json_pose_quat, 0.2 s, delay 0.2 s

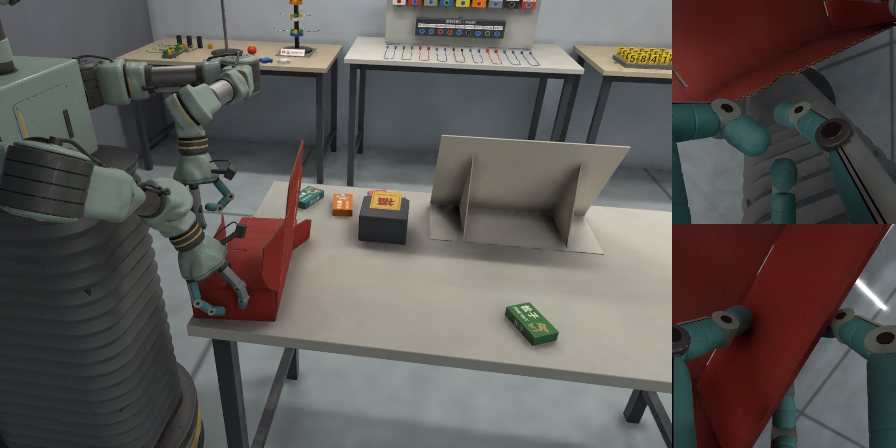R 490 -120 825, 40 7 -91, 16 -99 0, 42, tips 0 -34 147, 23 15 146, -22 13 146. L 391 10 920, 7 -21 -98, 21 -95 22, 9, tips 0 0 147, 16 -9 108, -17 -10 109. Base. Camera 808 -880 1469, -12 86 -50, 99 15 1
{"right": {"position": [0.490, -0.120, 0.825], "rotation": [0.018, -0.975, -0.076, -0.207], "gripper": 0.042, "thumb": [0.000, -0.034, 0.147], "index": [0.023, 0.015, 0.146], "middle": [-0.022, 0.013, 0.146]}, "left": {"position": [0.391, 0.010, 0.920], "rotation": [0.107, 0.988, 0.108, 0.026], "gripper": 0.009, "thumb": [0.000, 0.000, 0.147], "index": [0.016, -0.009, 0.108], "middle": [-0.017, -0.010, 0.109]}, "base": [0.000, 0.000, 0.000]}

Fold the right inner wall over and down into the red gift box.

{"right": {"position": [0.490, -0.121, 0.825], "gripper": 0.040, "thumb": [0.000, -0.033, 0.147], "index": [0.022, 0.013, 0.146]}, "left": {"position": [0.444, 0.031, 1.019], "rotation": [0.091, 0.951, 0.295, 0.011], "gripper": 0.010, "index": [0.016, -0.009, 0.109], "middle": [-0.016, -0.009, 0.109]}}
